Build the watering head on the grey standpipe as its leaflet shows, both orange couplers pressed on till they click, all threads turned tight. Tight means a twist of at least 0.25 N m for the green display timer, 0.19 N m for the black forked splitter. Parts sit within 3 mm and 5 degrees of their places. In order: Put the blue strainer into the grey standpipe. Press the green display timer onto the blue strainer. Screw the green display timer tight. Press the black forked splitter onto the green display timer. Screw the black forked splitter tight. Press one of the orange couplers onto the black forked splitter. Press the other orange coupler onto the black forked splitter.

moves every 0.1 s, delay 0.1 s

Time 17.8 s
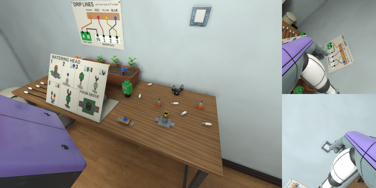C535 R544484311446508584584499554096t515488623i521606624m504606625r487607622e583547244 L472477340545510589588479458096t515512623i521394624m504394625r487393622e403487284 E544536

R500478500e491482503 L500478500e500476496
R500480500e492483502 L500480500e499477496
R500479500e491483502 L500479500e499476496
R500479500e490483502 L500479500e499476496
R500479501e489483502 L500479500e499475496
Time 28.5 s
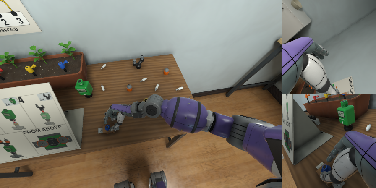C557 R465630292445565447431500572014t516527625i516567626m506544575r490540566e578589273 L389473276450512586583480552096t515512623i521394624m504394625r487393622e402477185 E487558

Rt500505500i500495500
Rt499505500i500495500
Rt499505500i500495500
Rt499506500i500494500
Rt500504500i501494500
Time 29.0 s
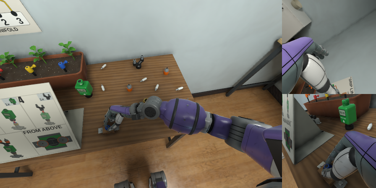C557 R465631292445565447431500573004t515533625i516560626m506544575r490540566e577590272 L389473276450512586583480552096t515512623i521394624m504394625r487393622e402477185 E487558

Rt501505498i501495498m500500499
Rt501507497i501494497m500500497r500501498
Rr500500497
Rm500500497r500500497
Rm500500497r500500497
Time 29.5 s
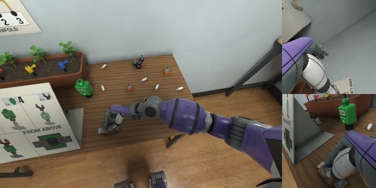C557 R465631292445565447431500573002t515534624i516559625m506544572r490540563e577590272 L389473276450512586583480552096t515512623i521394624m504394625r487393622e402477185 E487558

hold
R500498500m500500497r500501498
R500494500
R500488501m500500497r500501498
R502483502500501500500
R509479505500504500500
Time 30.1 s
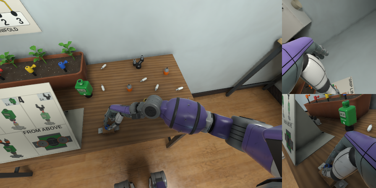C557 R465628292445565447431500573002t515535624i516559625m506544568r490541560e578590272 L389473276450512586583480552096t515512623i521394624m504394625r487393622e402477185 E487558

R517477509500508500500
R528478515500513500500
R538481521500517500500
R546485525500521500500
R549488527500523500500
